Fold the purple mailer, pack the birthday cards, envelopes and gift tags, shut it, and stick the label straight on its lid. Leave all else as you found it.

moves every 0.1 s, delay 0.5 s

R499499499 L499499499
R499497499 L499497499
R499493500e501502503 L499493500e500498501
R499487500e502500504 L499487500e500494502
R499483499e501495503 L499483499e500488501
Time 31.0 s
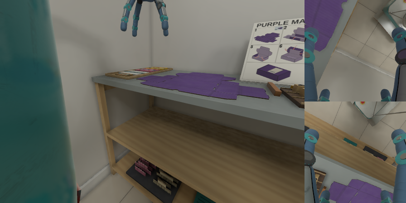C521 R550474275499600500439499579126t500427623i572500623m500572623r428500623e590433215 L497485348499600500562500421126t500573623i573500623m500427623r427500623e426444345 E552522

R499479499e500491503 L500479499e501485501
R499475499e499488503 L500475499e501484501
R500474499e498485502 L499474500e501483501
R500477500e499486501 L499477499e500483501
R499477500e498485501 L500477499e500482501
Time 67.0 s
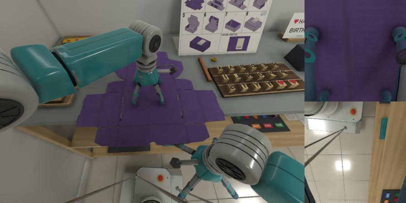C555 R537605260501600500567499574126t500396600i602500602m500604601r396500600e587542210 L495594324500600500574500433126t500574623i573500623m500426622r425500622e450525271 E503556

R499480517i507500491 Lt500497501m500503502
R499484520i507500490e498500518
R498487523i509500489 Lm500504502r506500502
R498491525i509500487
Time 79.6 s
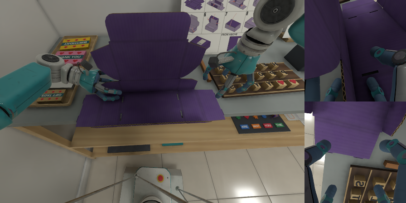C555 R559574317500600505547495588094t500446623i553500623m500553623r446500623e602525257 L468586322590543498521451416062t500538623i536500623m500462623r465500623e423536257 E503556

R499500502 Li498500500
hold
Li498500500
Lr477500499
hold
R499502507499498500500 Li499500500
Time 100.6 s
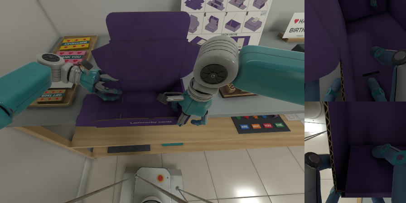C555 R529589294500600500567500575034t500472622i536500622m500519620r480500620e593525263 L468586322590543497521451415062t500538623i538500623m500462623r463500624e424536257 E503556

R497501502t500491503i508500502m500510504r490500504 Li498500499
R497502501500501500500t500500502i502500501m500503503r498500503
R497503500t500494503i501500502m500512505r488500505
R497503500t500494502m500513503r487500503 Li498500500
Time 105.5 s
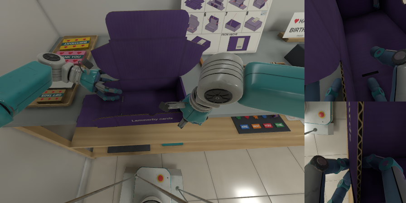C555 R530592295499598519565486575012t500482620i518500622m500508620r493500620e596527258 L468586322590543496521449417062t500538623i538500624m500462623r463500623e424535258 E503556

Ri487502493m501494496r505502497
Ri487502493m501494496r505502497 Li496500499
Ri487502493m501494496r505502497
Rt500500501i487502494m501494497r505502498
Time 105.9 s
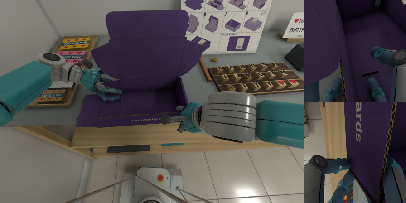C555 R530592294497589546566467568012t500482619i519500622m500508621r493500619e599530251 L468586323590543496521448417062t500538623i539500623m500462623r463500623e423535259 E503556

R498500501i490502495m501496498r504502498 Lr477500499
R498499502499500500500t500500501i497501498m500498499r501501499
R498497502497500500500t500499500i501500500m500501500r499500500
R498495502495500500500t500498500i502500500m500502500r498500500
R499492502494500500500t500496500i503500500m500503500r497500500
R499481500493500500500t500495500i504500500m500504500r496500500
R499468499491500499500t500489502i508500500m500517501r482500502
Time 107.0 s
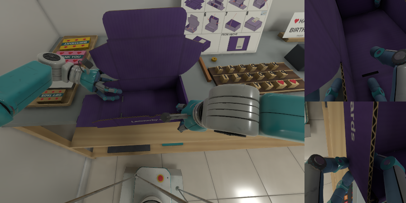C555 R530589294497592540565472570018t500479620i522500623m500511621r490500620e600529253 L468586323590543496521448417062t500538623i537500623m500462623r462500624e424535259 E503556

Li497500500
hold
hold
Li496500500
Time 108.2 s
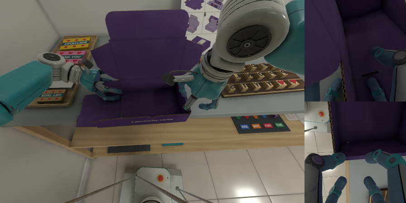C555 R531572302499599513565491576043t500472624i528500623m500528623r472500623e598521265 L468586323590543496521448417062t500538623i538500624m500462623r462500624e424535259 E503556

R500507500500500500500
R500509500t500499500 L498508496
R501510500 Lr479500499
Ri501500501
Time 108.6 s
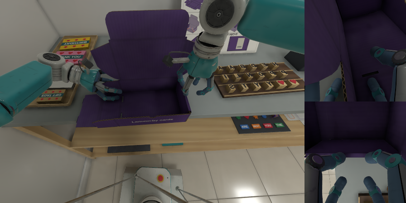C555 R532575313500600500565500576043t500472624i528500623m500528623r472500623e592517273 L468586322590543496521448417062t500538623i538500623m500462623r462500624e424535258 E503556

R501501500e502498501
R501488499t500501500i498500500m500497499r503500499
R496481499501491499500t500498500i501500500m500499500r501500500
R489485498501474499500t500489501i510500501m500510501r490500501 Li497500499
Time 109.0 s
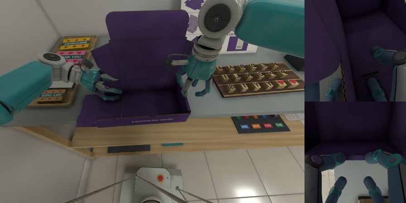C555 R532576314499600500564501576043t500472622i528500622m500528623r472500623e591517273 L468586323590543496521449417062t500538623i538500623m500462623r462500624e424535259 E503556

R484493496500462499500t500478501i522500501m500523501r478500501
R482496496500458500500t500478500i524500500m500525500r475500500
R482497497500458500500
R482497497500458500500
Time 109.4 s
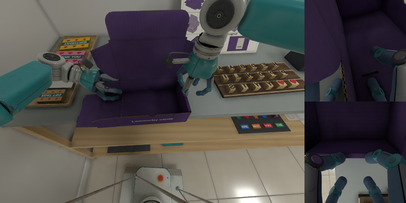C555 R532573313499600500564500577042t500472623i528500623m500527622r473500622e592516273 L468586322590543496521448417062t500538623i537500623m500462623r462500624e424535258 E503556

R482496496500458500500
R483496496500458500500i501500500r499500500e489486513
R483497496500458499500
R482497497500457499500 Li498500499
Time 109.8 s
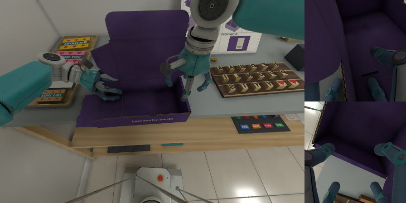C555 R525570312500600501514499599085t500450623i548500624m500548624r452500624e590512278 L468586322590543496521448417062t500538623i537500623m500462623r462500624e424535259 E503556

R486508499499467500500
R493529504499484500500
R498544506 Li498500500
R499548507
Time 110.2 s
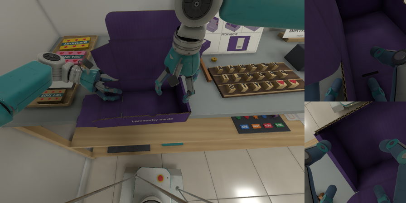C555 R518569310500600501453499588093t500447623i554500623m500554623r446500623e585507283 L468586323590543496521448417062t500538623i537500623m500462623r462500624e424535259 E503556

R499540505
R499526503
R500516501 Li498500500
R500512500
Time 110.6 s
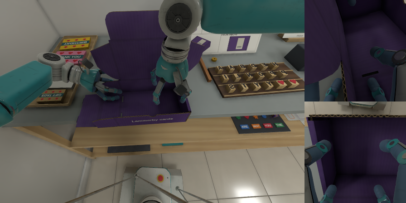C555 R513577310500600500424500564094t500447623i554500623m500554623r446500623e579506285 L468586323590543496521448417062t500538623i537500623m500462623r463500624e424535259 E503556

R500509500 L498503498502499499500
R500509500500500500500 L496496502503498499500r479500498
L484488504503497500500r481500498
L465482504501498500500
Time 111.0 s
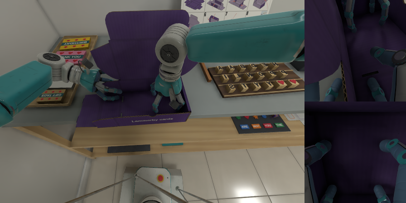C555 R513592312500600500424500565094t500447623i554500623m500554623r446500623e573512281 L468586322590543496521448417062t500538623i538500623m500462623r463500624e424535258 E503556

Rm500501501 L452477504499498499500i501500500r499500500
Ri499500501r501500501 L449476504497499499500r514500501
Ri499500502r501500502 L459481500498499506500t500511500i512500500m500489500r506500501
Rt500500501 L477489495500499517500t500516500i517500500m500484500r498500500
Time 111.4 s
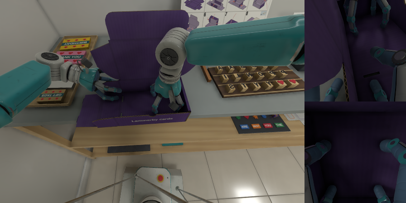C555 R513593312500600500424499564093t500446623i554500622m500553623r446500622e572513280 L468585323590543499522451416062t500538623i536500623m500462623r453500623e423535258 E503556

Rm500502501 L490495489501499525500
Rm500503501 L494496489501498527500
L494496489501498527500
L495496489501499527500
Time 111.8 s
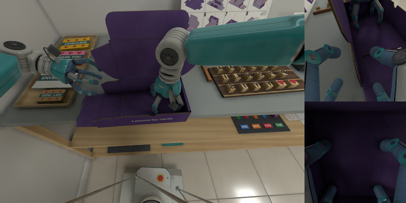C555 R513593312499600500424499565093t500446623i554500622m500553623r446500622e572513280 L448575324590544500525449417063t500538623i537500623m500462623r451500623e414535256 E503556

Rt500500499m500504500 L495497488500499528500
L496498488500498528500
L497499488501499527500
L497499488501499527500
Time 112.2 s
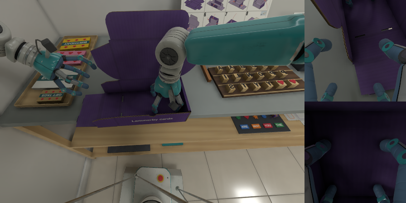C555 R513593313500600500424499564093t500446624i554500623m500552624r446500623e572513281 L443574320569573503543463418092t500553623i552500623m500447623r447500623e409537248 E503556

Rm500504500 L498500489501499525500
L500500492500499519500
Rr502500501 L501501496500499512500
L501500499500500505500
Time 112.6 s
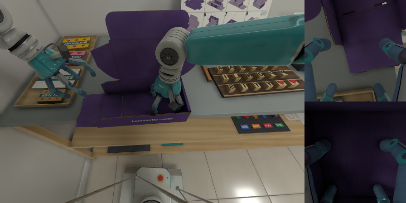C555 R513593313499600501424499564093t500446623i554500623m500552624r446500623e572513280 L440573314533594505556484418093t500553623i553500623m500447623r447500623e406537244 E503556

Rm500503499
Ri498500501
hold
Rm500499500
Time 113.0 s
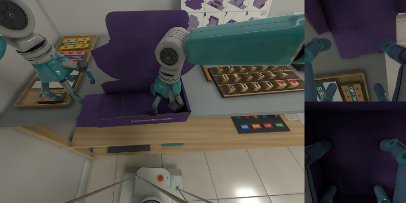C555 R513593313499600501424499564094t500446623i554500623m500554624r446500623e572513281 L439573310501600506559504419093t500553623i553500623m500447623r447500623e406537245 E503556

Rm500498501
L500501502
Rm500498500
hold
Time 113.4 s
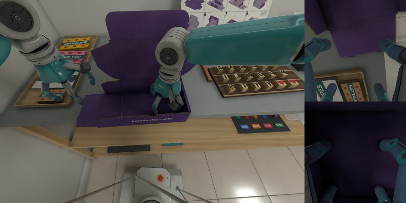C555 R513593313500600500424500564097t500446623i554500623m500556623r446500623e572513280 L439573309499600506558505419093t500553623i553500623m500447623r447500623e407537245 E503556

L500500501
hold
L499501503
Rr503500501 L499504512498503500500
L499508522497506500500
L499511528496507500500
L501513527497507500500
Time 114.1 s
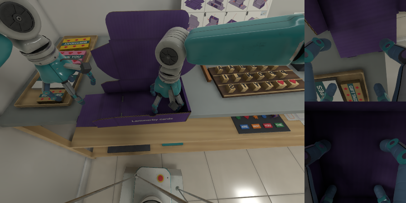C555 R513593313500600500424500564094t500446623i554500623m500554623r446500623e572513280 L439574310499600506558505419093t500553623i553500623m500447623r447500623e407537245 E503556

L510519520498504500500
L517524511
Ri497500501 L514518494
Rr503500501 L507507480
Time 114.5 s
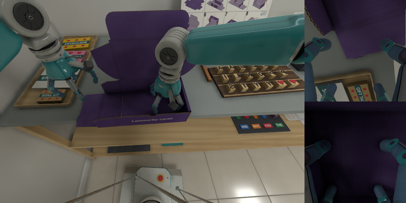C555 R513593313500600500424500564094t500446623i554500623m500554623r446500623e572513280 L439576316499600503554503416093t500553623i553500623m500447623r447500623e407536250 E503556

L508501472
L512500473
L519500478502502500500
L524500485504504501500
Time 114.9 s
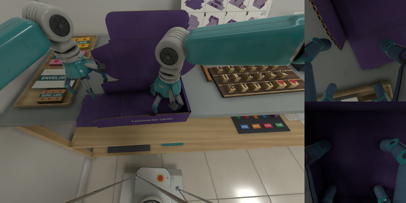C555 R513593312500600500424500564094t500446623i554500623m500554623r446500623e572513280 L443585322499600500550500413093t500553623i553500623m500447623r447500623e412534258 E503556

L528501492504503501500
L530501498504501500500
Ri496500501 L529501506504499500500
L527500512505496500500i502500500
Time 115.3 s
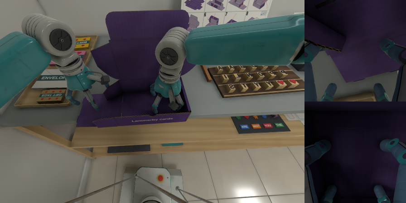C555 R513593313500600500424499564094t500446623i554500623m500554623r446500623e572513280 L448586311499600501550501413093t500553623i554500623m500447623r447500623e413537250 E503556

L525500516505488499500
Rr504500501 L520499514504482498500
L505490499503487498500
Ri496500502 L490479482i502500500
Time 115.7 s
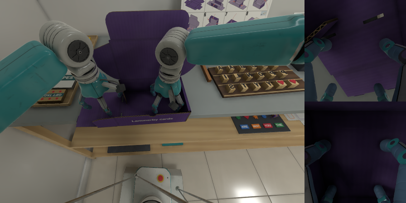C555 R513593313500600500424499564094t500446623i554500623m500554623r446500623e572513280 L460587308499600507547507412093t500553623i552500623m500447623r447500623e418539246 E503556

L484468478500497500500
L485464481500496500500
Ri496500502m500499501 L482475474500495499500
L476491463499494499500i499500500e480505466
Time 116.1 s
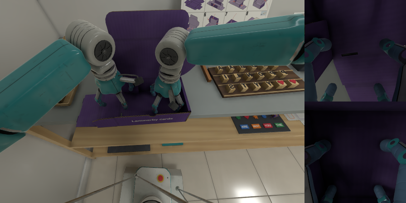C555 R513593313500600500424499564094t500446623i554500623m500554623r446500623e572513280 L469586314498599514562512423093t500553623i553500623m500447623r447500623e427539249 E503556

Rr504500502 L475499457499493500500
Ri495500501 L479501455500494500500
L484502453500494499500
L488504453501495499500
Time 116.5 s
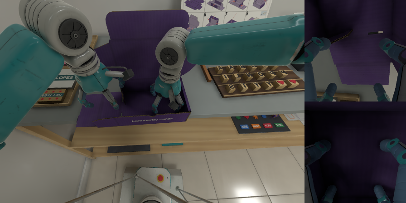C555 R513593313499600500424499564094t500446623i554500623m500554623r446500623e572513280 L463573304499599515567512426093t500553623i554500623m500447623r447500623e424541242 E503556

Rm500499500 L497512459501497500500
L504522468
Ri495500501 L504529485502500500500e492494478
L499532499505500500500
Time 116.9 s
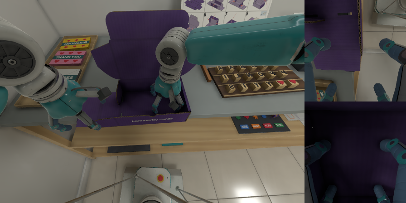C555 R513593313499600500424499564094t500446623i554500623m500554624r446500623e572513280 L454572285498599515573511433093t500553623i554500623m500447623r447500623e416543225 E503556

L496533506505500501500
L497531509505500501500
Rr505500501 L495519519505500500500
L493506529
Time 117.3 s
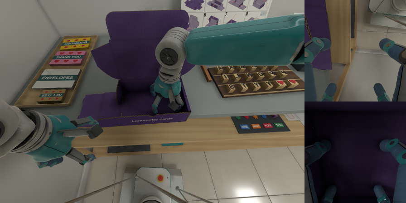C555 R513593313499600501424499564094t500446623i554500623m500554624r446500623e572513281 L453579269498599516576512436093t500553623i554500623m500447623r447500623e413541205 E503556

Ri495500502 L500498535500500500500
R502509499 L509496534496500500500e511508538
Rm500500499 L517495530491500499500i501500500e517507544
L523494525487500499500
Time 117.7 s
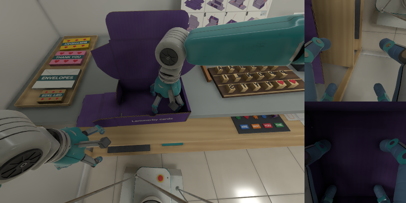C555 R513593313500600501424499564094t500446623i554500623m500554623r446500623e572513281 L452593272497597524576518437093t500553623i554500623m500447623r447500623e410540202 E503556

Rm500501500r505500501 L529493517485500498500i502500500
L532493509485500498500
Ri494500501 L532494499486500499500i502500499
L530495490488500499500i502500499
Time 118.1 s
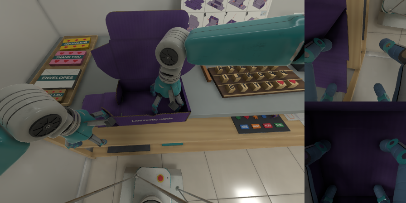C555 R513593313499600500424499564094t500446623i554500623m500553623r446500623e572513280 L453593285497598522576516437093t500553623i552500623m500447623r447500623e412542213 E503556

Rr505500501 L524497482491500499500
L516499481495500500500i502500500
L497499499501500500500i502500500
Rm500499500 L479498520507500501500
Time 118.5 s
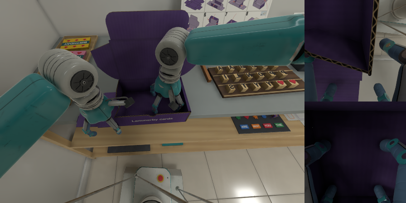C555 R513593313500600500424500564095t500446623i554500623m500554623r446500623e572513280 L465590291500600501576501435093t500554623i553500624m500447623r447500623e424544230 E503556

L471499519511500501500
Rr506500501 L471500507512500501500i499500500
L473501498511500501500e472500479
L474498497511500501500
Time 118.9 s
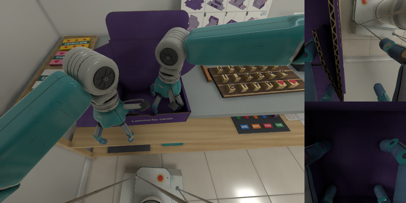C555 R513593313500600500424499564095t500446623i554500623m500554623r446500623e572513280 L474590284500599490576493436093t500554623i554500623m500447623r447500623e432544232 E503556

L478484494511500501500i499500500
L484470494511501501500
L491464509510504502500
L496466525508506503500
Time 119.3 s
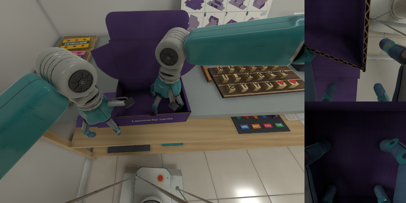C555 R513593313499600500424499564094t500446623i554500623m500554623r446500623e572513280 L462589290499600505576504436093t500553623i555500623m500447623r447500623e424544229 E503556

Ri494500501 L499478522505505502500
L500492509
hold
hold
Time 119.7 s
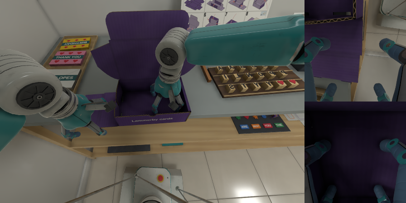C555 R513593313499600500424499564094t500446623i554500623m500554623r446500623e572513281 L454581288498598522575516436093t500553623i554500623m500447623r447500623e414543220 E503556

Rr507500501 L492512486509498500500t500496500i495500500m500504500r505500500
L484523472518496500500t500495500i494500500m500505500e473491438
Ri493500501r507500502 L480527464522496500500i494500500m500505500r506500500e471483427
L482526466523496500500i494500500m500505500r505500500e480479431
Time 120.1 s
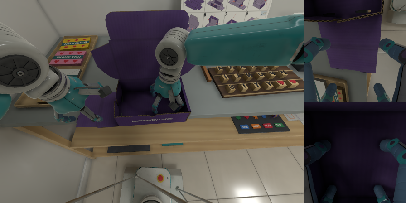C555 R513593313499600500424499564094t500446623i554500623m500554623r446500623e572513280 L453573295497596528571522433093t500553623i554500623m500447623r447500623e413542225 E503556

Ri493500502 L492527474522498500500t500499500m500504500e496482443
L502528482521500501500t500498500e511488457
L507527486520500501500t500497500e522493467
L507528487520500502500t500499500i496500500m500504500r505500500e527496475
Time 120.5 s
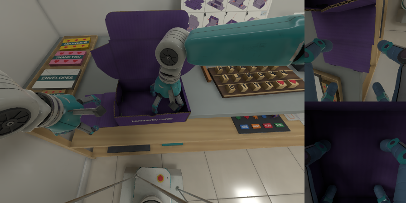C555 R513594313499600500424499564094t500446623i554500623m500554623r446500623e572513280 L449580287496590544573533440086t500550623i550500623m500450623r451500623e408541213 E503556

L505533495519501502500t500495499i490500499m500510499r510500499e520504496
L504538504519501502500t500499500i501500500m500499500r499500500e512512518
Rr508500501 L501531517515501501500m500497500e507516530
L499515531
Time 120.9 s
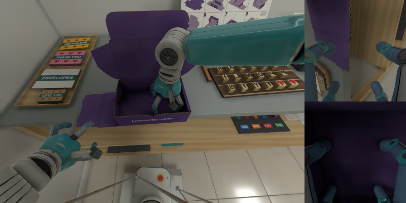C555 R513593313500600500424499564094t500446623i554500623m500553623r446500623e572513280 L446591277493572570574550456080t500548623i545500623m500454623r454500623e405534189 E503556

L497498532
L497484517
L498477504
L500476501
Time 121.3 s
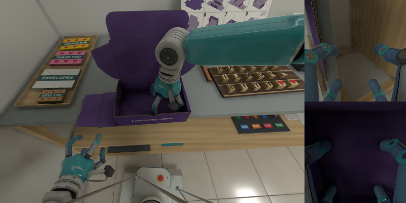C555 R513593313500600500424500564094t500446623i554500623m500553623r446500623e572513281 L449606276492550586572562471073t500545623i542500623m500458623r458500623e414535186 E503556

L503476502499500498500
Ri492500501 L505477502495502494500
L505478503491504491500i504500500
L504478506487506490500e465495514
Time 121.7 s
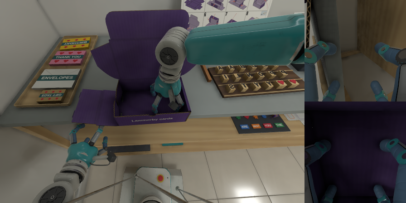C555 R513593313500600500424499565094t500446623i554500623m500553623r446500623e572513280 L448604285492547588572563472077t500546623i544500623m500455623r455500623e415538193 E503556

L504479507484506489500e454495529
L503481509483506489500i504500500
L503482513482505490500
L503482518481505492500i503500500
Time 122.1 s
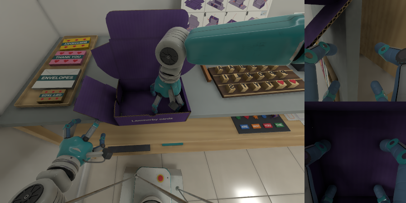C555 R513593313499600500424499565094t500446623i554500623m500553623r446500623e572513281 L449594286497551586575558468077t500546623i543500623m500455623r455500623e413536188 E503556

Rr509500501 L503481520481505493500
L504481520481504493500
L505483520481504494500e487492553
L506484521482504496500e493491553
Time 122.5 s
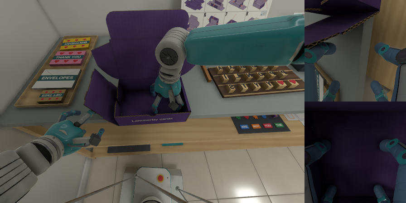C555 R513593313500600500424499565094t500446623i554500623m500553623r446500623e572513280 L451586288513568572579537451077t500546623i545500623m500455623r455500623e397534198 E503556

L507484521481503497500i500500501e499491551
L509484520480503497500
L512484518479504497500
L513486513481504498500
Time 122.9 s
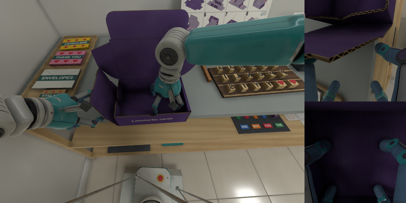C555 R513593313500600500424499565094t500446623i554500623m500553623r446500623e572513280 L452579296525583550578513439077t500546623i547500623m500455623r455500623e386531219 E503556

L509491507489502499500i500500499
Li499500499
Rm500501500 L500500500
Ri491500501
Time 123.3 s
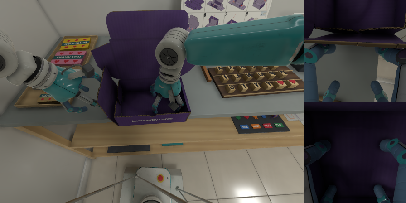C555 R513594313500600500424499565094t500446623i554500623m500553623r446500623e572513280 L456573304531592524575492434077t500546623i546500624m500455623r455500623e385528241 E503556

L504499502499500499500
L513496503495501497500
L522497504494502496500
L525502504496501497500
